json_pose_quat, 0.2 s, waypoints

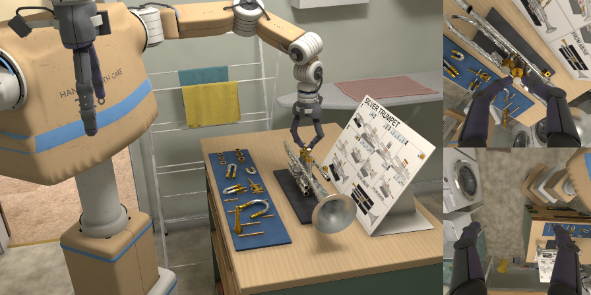R 297 -259 569, 0 0 -100, -57 82 0, 126, tips 0 -74 146, 0 74 147. L 431 470 185, 0 0 -100, 98 -20 0, 13, tips 0 16 145, 0 -14 145. Base. Camera 728 -716 784, -40 80 -44, 91 42 -6
{"right": {"position": [0.297, -0.259, 0.569], "rotation": [0.000, -0.297, 0.955, 0.001], "gripper": 0.126, "thumb": [0.000, -0.074, 0.146], "index": [0.000, 0.074, 0.147]}, "left": {"position": [0.431, 0.470, 0.185], "rotation": [0.001, -0.774, -0.633, 0.001], "gripper": 0.013, "thumb": [0.000, 0.016, 0.145], "index": [0.000, -0.014, 0.145]}, "base": [0.000, 0.000, 0.000]}

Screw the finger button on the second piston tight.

{"right": {"rotation": [0.000, -0.297, 0.955, 0.002]}, "left": {"rotation": [0.000, -0.621, -0.784, 0.002], "gripper": 0.012, "thumb": [0.000, 0.015, 0.144], "index": [0.000, -0.013, 0.145]}}
